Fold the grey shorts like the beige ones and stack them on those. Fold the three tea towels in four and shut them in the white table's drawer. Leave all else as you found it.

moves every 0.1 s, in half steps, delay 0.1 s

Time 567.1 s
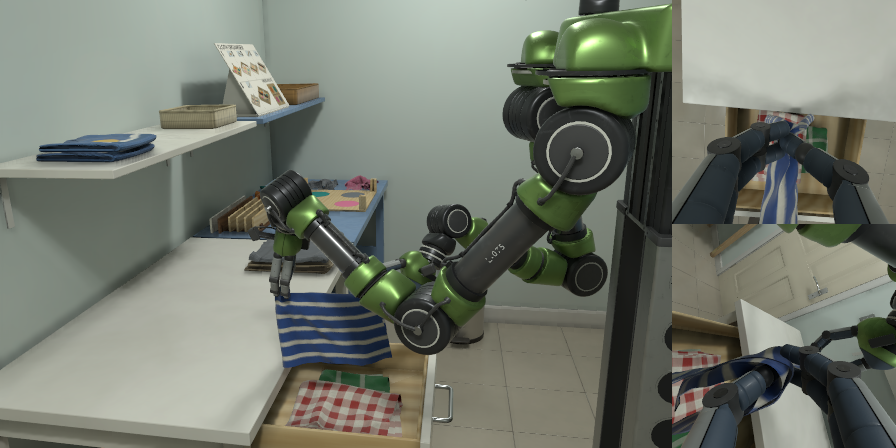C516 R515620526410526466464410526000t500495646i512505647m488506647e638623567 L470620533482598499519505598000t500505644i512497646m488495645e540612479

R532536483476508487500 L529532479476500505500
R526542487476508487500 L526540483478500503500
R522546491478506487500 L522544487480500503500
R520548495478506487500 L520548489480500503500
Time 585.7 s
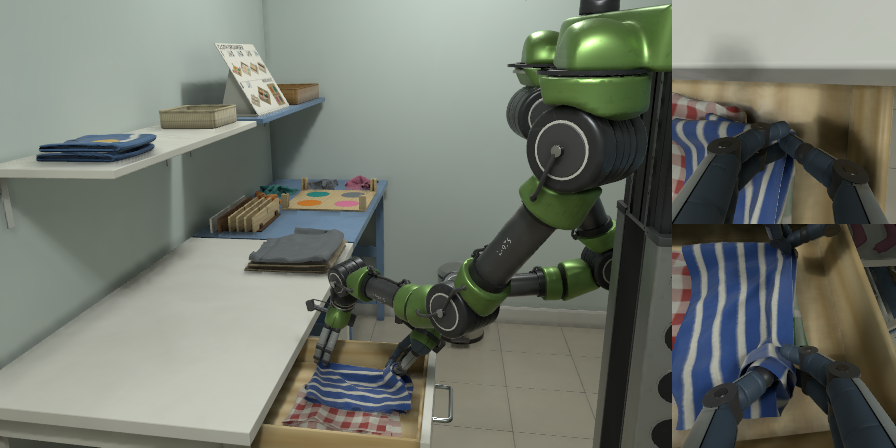C516 R529679555442579519520491598000t500495645i512505647m488505646e650618558 L487679570464591482518526595000t500504644i512497646m488495645e555612494

R502502502 L502504498
R502504506t500526484m500480490 L504508498
Rt500519489i500485492m500486493 L504508498
Rt500504497i500497497m500498498
Rt500493500i500506499m500506500
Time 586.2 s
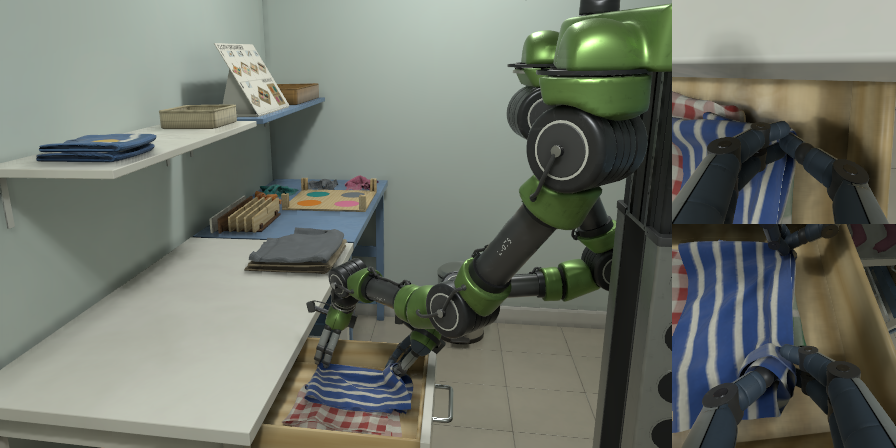C516 R529680556442579519520491598000t500495645i512505647m488505646e650618557 L487680570463591482518526595000t500504644i512497646m488495645e555612494

Rt500491500i500507499m500507500
Rt500491500i500507500m500507500
Rt500496500m500504500
Ri500501500m500501500
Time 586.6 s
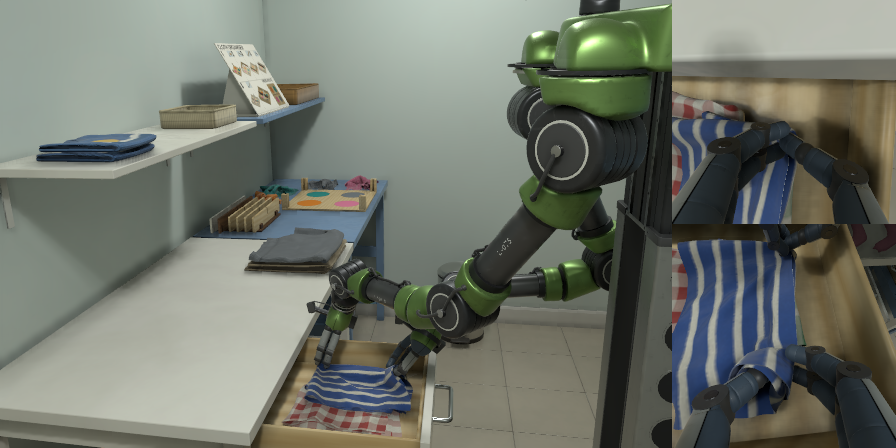C516 R529680556442579519520491598008t500486645i512512646m488512646e650618557 L487681570463591482518526595000t500504644i512497646m488495645e555612494

Rt500497500i500504500m500503500
R500498502i500503500
R502498504t500495500i500505500m500505500
hold
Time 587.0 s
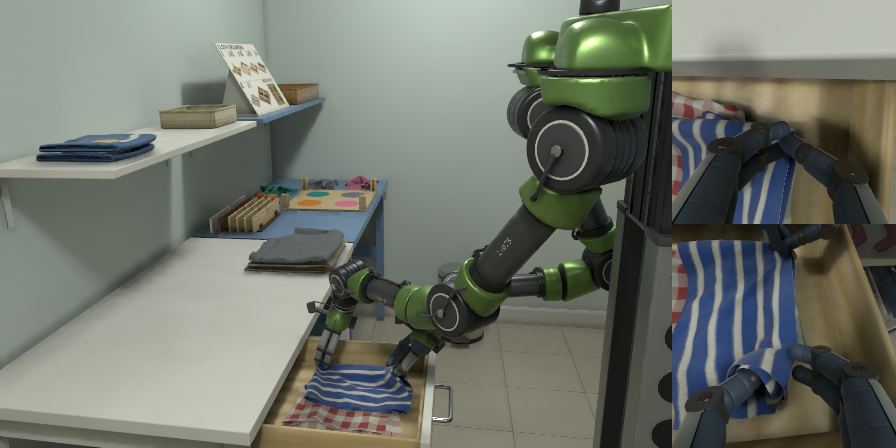C516 R529679557442579519520491598016t500483645i512516646m488515646e650618557 L487681570463591482518526595000t500504644i512497646m488495645e555612494

hold
R506494496
R512490492
R518484485
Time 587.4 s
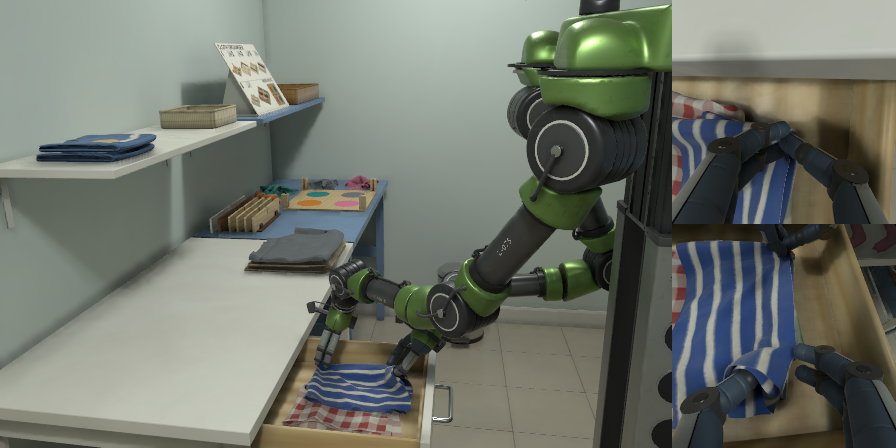C516 R530679557442579519520491598020t500481645i512518646m488518646e651618557 L487681570463591482518526595000t500504644i512497646m488495645e555612494

R522482483
R525478479
R525476479
R527476477
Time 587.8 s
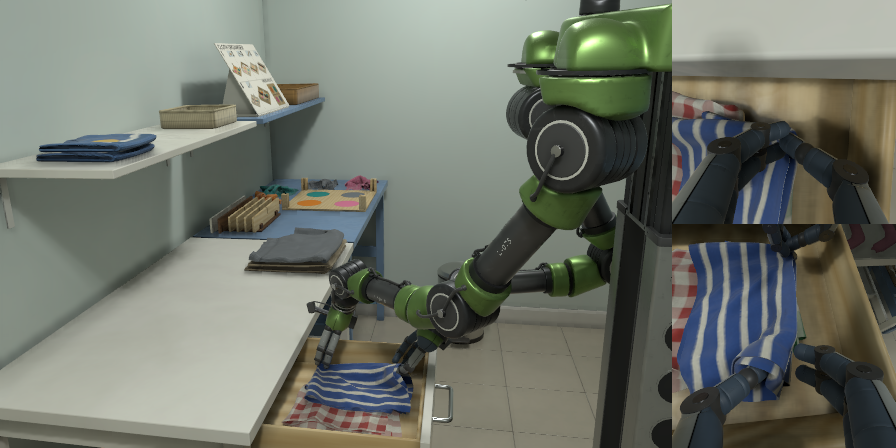C516 R534675554442579519520491598020t500481645i512518646m488518646e655615560 L487681570463591482518526595000t500504644i512497646m488495645e555612494

R527474479
R527474477
R527474479
R523466481
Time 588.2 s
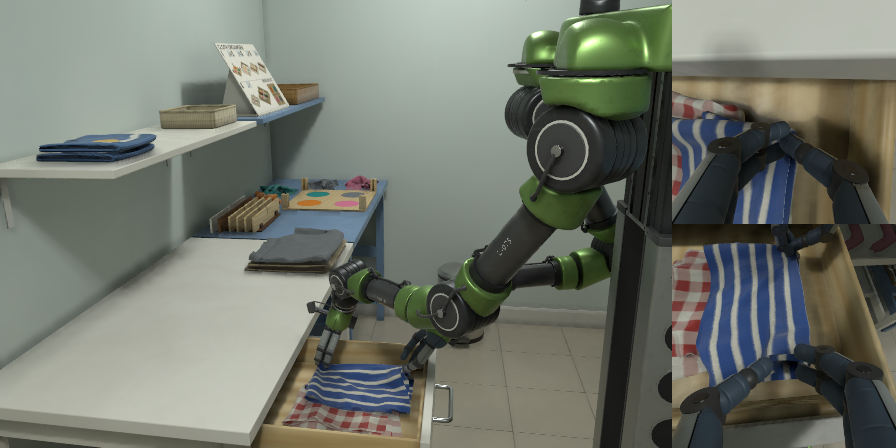C516 R538671550442579519520491598020t500481645i512518646m488518646e659612565 L487681570463591482518526595000t500504644i512497646m488495645e555612494

R522460485
R518454487
R518454489
R516458490
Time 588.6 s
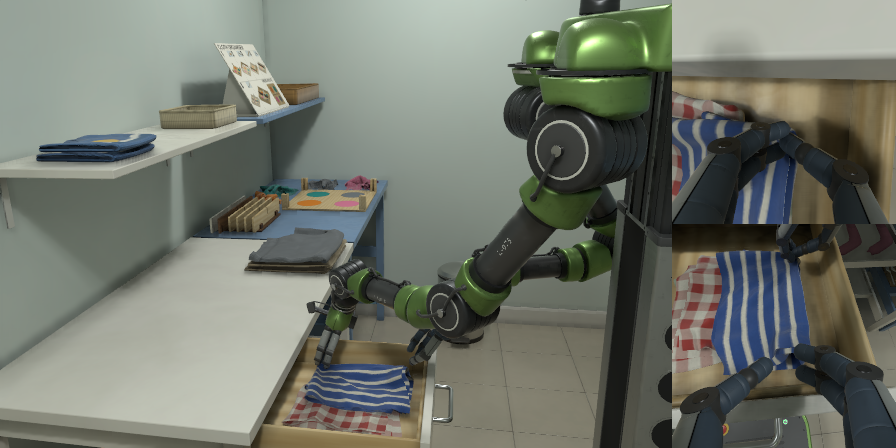C516 R541664548442579519520491598020t500481645i512518646m488518646e662610570 L487681570463591482518526595000t500504644i512497646m488495645e555612494

R514462492
R510476494
R506486496
hold
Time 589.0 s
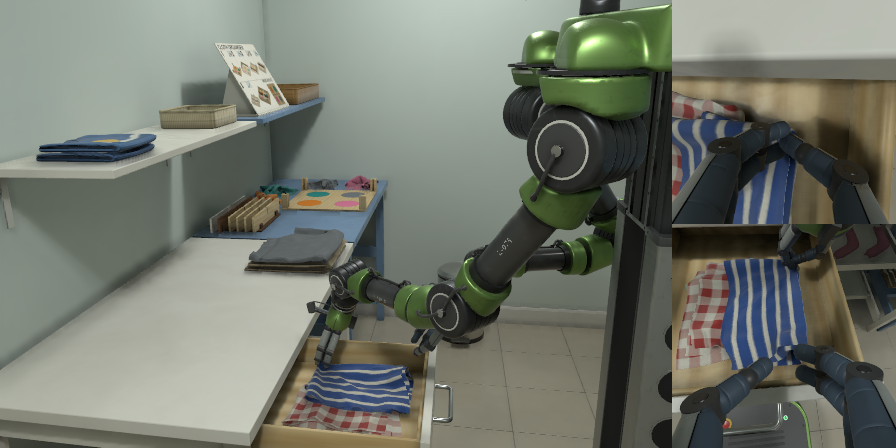C516 R543660547442579519520491598020t500481645i512518646m488518646e663609573 L487681570463591482518526595000t500504644i512497646m488495645e555612494

hold
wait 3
R500500496
hold
hold
